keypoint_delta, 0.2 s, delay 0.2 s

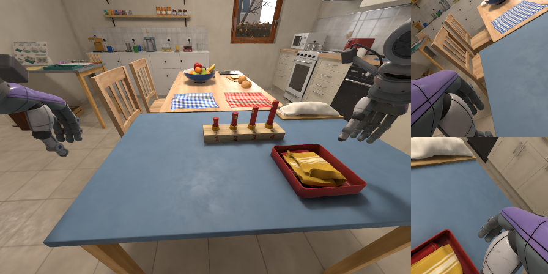R 380 207 305, -21 97 -10, 87 24 43, 80, tips 15 -1 124, 21 94 126, 4 94 125, -13 95 122. L -296 185 244, 0 100 0, 26 0 -97, 36, tips 15 -21 124, 21 -72 125, 4 -72 125, -13 -73 122. Base. Camera 337, 0 57 82, 100 0 0

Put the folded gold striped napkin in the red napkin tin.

R485485492538511478501496521t500500500i500500500m500500500r500500500 L500500500501500496498500504t500500500i500500500m500500500r500500500 B500500500
